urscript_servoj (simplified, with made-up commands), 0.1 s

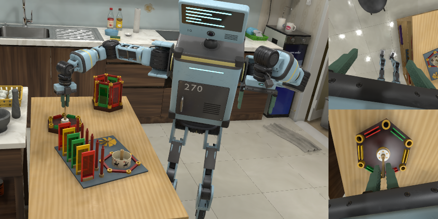R joints 117 121 -109 89 -94 78 -75, 140 -730 139, 0 0 -100, -69 72 0, 13. L joints 125 29 -76 71 -83 115 -134, 549 212 460, 0 0 -100, 0 -100 0, 110. Torso joints 466. Base. Camera 1977 6 1025, -91 -9 -41, -15 98 11
right: servoj([2.0367, 2.1096, -1.9045, 1.5555, -1.6369, 1.3577, -1.3009])
right: rq_move(225)
left: servoj([2.1743, 0.5074, -1.3177, 1.2448, -1.4549, 2.0103, -2.3459])
left: rq_move(0)
set_torso([0.466])
set_base([0.000, 0.000, 0.0000])

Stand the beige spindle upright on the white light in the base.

right: rq_move(204)
set_base([0.000, 0.000, -0.0003])
